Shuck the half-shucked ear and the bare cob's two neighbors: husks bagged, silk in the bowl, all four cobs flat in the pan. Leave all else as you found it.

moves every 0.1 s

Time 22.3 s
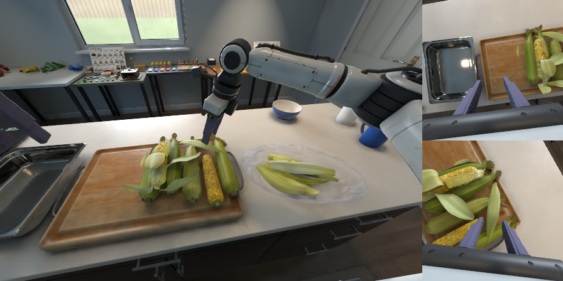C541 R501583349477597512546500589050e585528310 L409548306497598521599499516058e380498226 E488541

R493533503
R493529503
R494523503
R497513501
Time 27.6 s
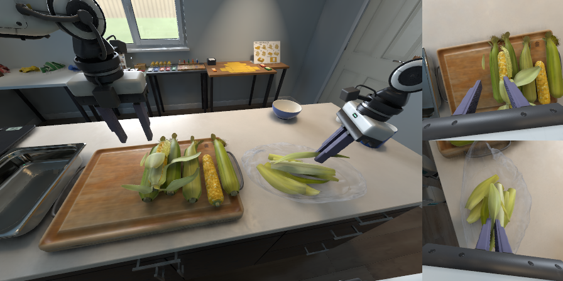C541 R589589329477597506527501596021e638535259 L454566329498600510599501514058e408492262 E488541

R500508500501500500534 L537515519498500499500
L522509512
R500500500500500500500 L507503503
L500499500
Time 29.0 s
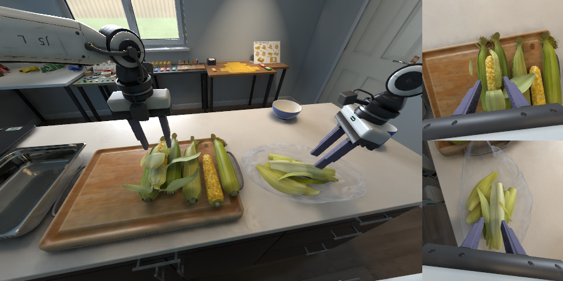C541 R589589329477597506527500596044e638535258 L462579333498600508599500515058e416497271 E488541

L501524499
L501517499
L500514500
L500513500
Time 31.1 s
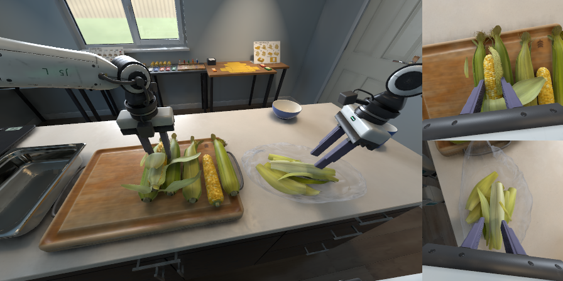C541 R589589329477597506527500596044e638535258 L462588333499600508599500515041e415501272 E488541

L501465500500499500500
L501466499499497500500
L503469499499492499500
R500497500499500501532 L504473498499486499500
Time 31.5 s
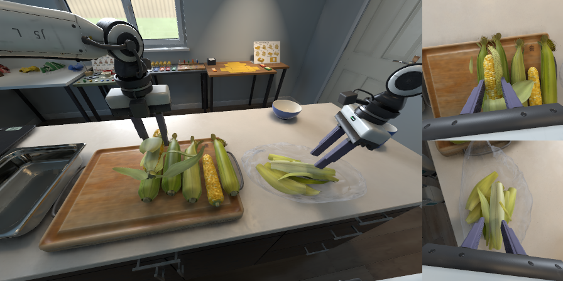C541 R589589329477597506527500596044e638535258 L463573333499600508598499521041e416495270 E488541

R500481500497502506500 L504478498499483499500e509488496
R499464500495505512500 L505484497498483498500e509490497
R496458500494506515500 L505488497498482498500
R491460501493505515500 L505490497498482498500
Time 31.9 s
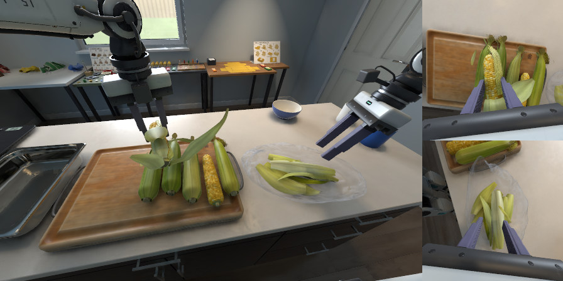C541 R589576329463593502531511594063e638534260 L465566331500600505589498546041e420491268 E488541

R482464503493505515500 L506491497498482498500
R474469504493505515500 L505493497498482498500
R467475505493506515500 L505493497498482498500
R460478506493506515500 L505493497498482498500
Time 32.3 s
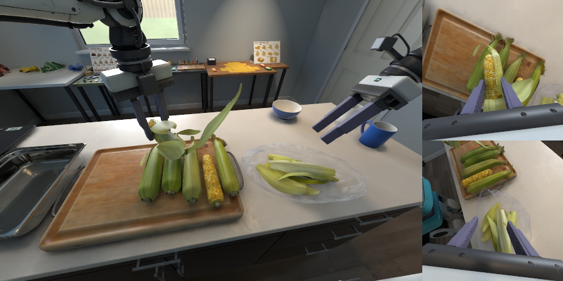C541 R578562331442582496535528589076e636534265 L467562330502600503572497569041e422489268 E488541

R457479507493505514500e493496512 L505495496498483498500
R456480508493505515500 L505495497498483498500
R456480508493506515500 L506495497499482499500
R456480507493506515500 L506494497499482498500
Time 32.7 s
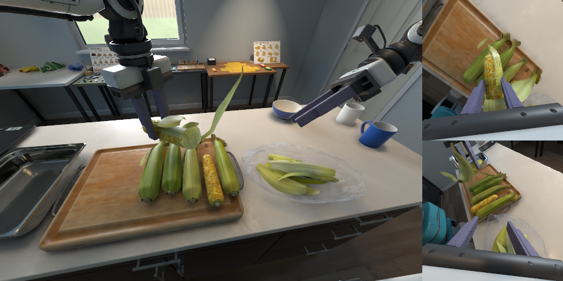C541 R559553334426566493533546582076e633533271 L470560329503600501550497586041e424487267 E488541

R456479507494506515500 L506494497498482498500
R456479508494506515500 L505494497498482498500
R457480508494505515500 L505495497498482498500
R457479508494505515500 L506495497498482498500
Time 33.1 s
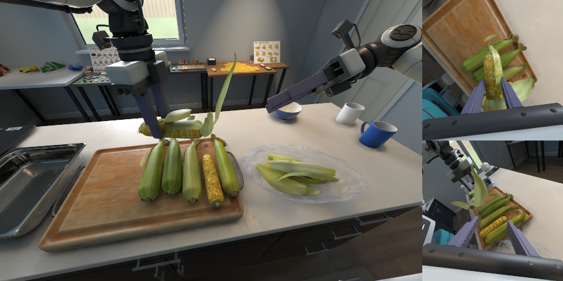C541 R539544337412548494528561574076e630534276 L472558328506600500524499597041e426485266 E488541

R457479508493506515500e493500510 L506494498499483498500
R461481508493506515500 L505494498499484498500
R476488505 L503497498499490499500
R493496501499501503500
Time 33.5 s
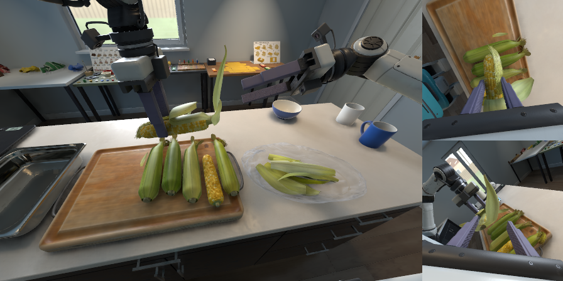C541 R523537340405530497521572567076e627534281 L474556327508600500502500600041e427484265 E488541

R500499500
hold
hold
hold
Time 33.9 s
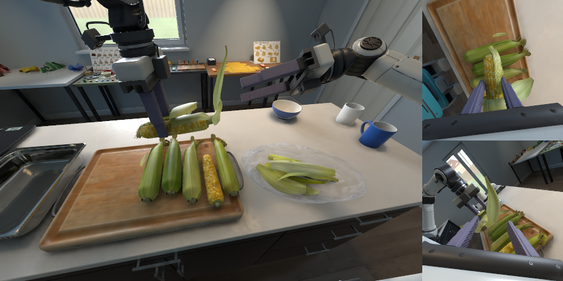C541 R523536340404529497520572566076e627534281 L474556327508600500502500600041e427484265 E488541

hold
R489503500
R478507500
R473508500500501501500
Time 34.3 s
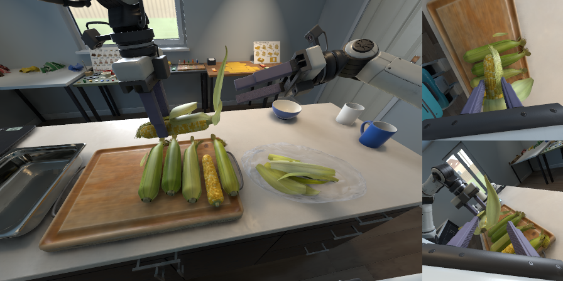C541 R518538341404529497520572567076e626535283 L474556327508600500502500600041e427484265 E488541

R474508500
R475508501
R475507501
R474508500500500501500
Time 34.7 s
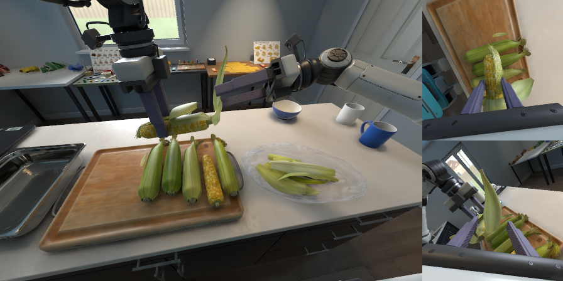C541 R507541341404528498520572566076e622536288 L474556327508600500502500600041e427484265 E488541

R476507500
R486504500
hold
hold
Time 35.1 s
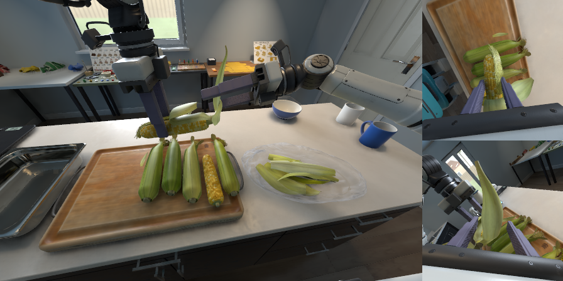C541 R500543341404527498519572566076e619537291 L474556327508600500502500600041e427484265 E488541

R501500500500500500460
R500500500500500500460
R500500500500500500460
hold
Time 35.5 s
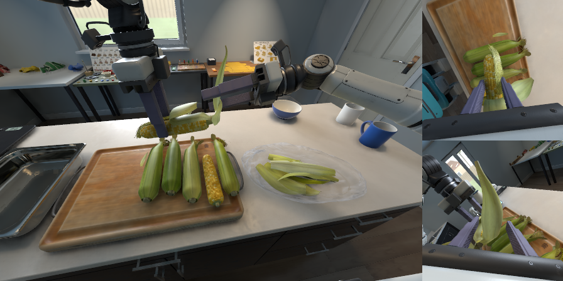C541 R500543341404527498519572566061e619537291 L474556327508600500502500600041e427484265 E488541

R500500500501500500460
R500500500500500500460
R500500500500500500490
R500500500500500500490
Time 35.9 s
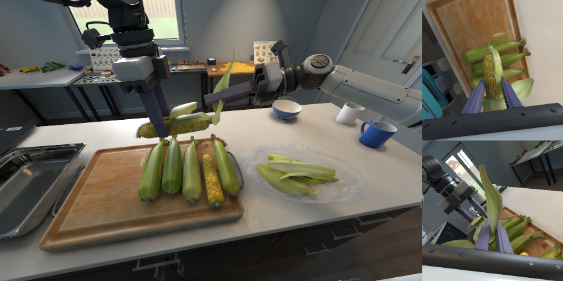C541 R500543341404527498519572567011e619537291 L474556327508600500502500600041e427484265 E488541

R500499500500500500493 L500499499
R500499500500500500494 L500499499
hold
R501500501
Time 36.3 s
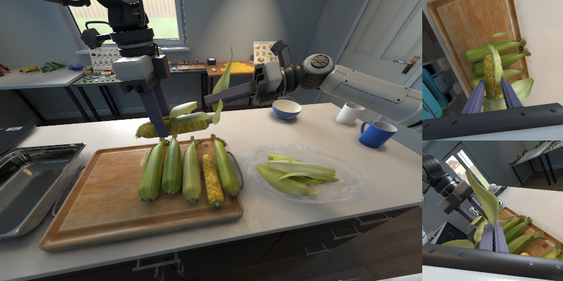C541 R500543341404527498519572567002e619537291 L474556327508600500501500600041e427484265 E488541

hold
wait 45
R509499496
R516499490
R518499486
